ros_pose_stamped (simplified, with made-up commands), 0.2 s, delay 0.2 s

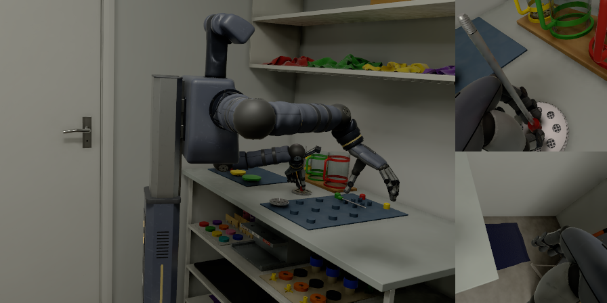R 399 -440 240, 0 0 -100, 87 -50 0, 96, tips 15 -12 123, 21 106 124, 4 106 125, -13 107 122, -28 104 102. L 551 390 29, 35 0 -94, 0 -100 0, 13, tips 15 -33 123, 23 -60 125, 6 -61 124, -10 -41 66, -21 -39 59. Base. Camera -263 -1557 565, 23 96 -19, 97 -22 5
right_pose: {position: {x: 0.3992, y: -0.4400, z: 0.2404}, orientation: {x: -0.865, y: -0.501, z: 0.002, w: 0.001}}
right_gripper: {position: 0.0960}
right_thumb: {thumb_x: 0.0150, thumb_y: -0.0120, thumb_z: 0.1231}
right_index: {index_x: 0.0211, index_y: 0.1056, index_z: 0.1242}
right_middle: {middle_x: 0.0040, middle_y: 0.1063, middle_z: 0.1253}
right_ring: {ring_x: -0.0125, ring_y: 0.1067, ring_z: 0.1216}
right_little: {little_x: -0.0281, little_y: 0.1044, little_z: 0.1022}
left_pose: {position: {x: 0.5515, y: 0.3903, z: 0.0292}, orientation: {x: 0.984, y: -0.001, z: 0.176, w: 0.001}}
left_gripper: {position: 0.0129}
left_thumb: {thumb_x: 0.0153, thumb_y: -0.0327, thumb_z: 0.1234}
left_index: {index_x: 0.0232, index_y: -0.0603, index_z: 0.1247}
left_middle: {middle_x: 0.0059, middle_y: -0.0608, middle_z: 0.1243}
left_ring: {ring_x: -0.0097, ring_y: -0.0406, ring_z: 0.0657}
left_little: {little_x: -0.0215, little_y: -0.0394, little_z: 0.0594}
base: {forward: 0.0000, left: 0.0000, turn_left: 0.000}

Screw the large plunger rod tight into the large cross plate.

right_pose: {position: {x: 0.3993, y: -0.4401, z: 0.2404}, orientation: {x: -0.865, y: -0.501, z: 0.002, w: 0.001}}
left_pose: {position: {x: 0.5508, y: 0.3905, z: 0.0257}, orientation: {x: 0.984, y: -0.014, z: 0.175, w: 0.003}}
left_gripper: {position: 0.0000}
left_thumb: {thumb_x: 0.0168, thumb_y: -0.0479, thumb_z: 0.1188}
left_index: {index_x: 0.0223, index_y: -0.0529, index_z: 0.1223}
left_middle: {middle_x: 0.0061, middle_y: -0.0542, middle_z: 0.1218}
left_ring: {ring_x: -0.0097, ring_y: -0.0406, ring_z: 0.0613}
left_little: {little_x: -0.0204, little_y: -0.0404, little_z: 0.0547}
